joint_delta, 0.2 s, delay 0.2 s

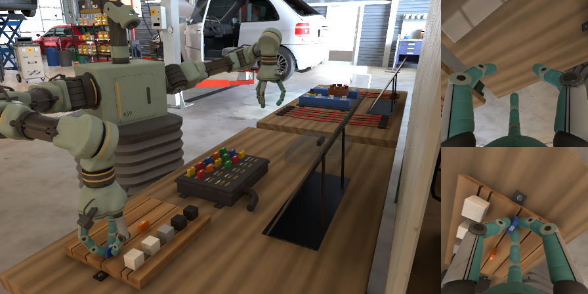R joints 100 50 -105 76 -114 101 -20, 563 -385 902, 0 0 -100, -97 -24 0, 13, tips 0 -17 147, 13 8 147, -10 7 147. L joints 131 78 -109 112 -125 136 -92, 360 440 1041, 0 0 -100, 24 -97 0, 71, tips 0 43 146, 37 -22 146, -37 -22 146. Torso joints 304. Base. Camera 1135 -645 1334, -65 68 -34, 72 69 -1

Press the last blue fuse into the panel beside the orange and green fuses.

R508500498499500508495528t500540468i458474455m541476452 L500500500500500500500501i500500500m500500500 B500500500
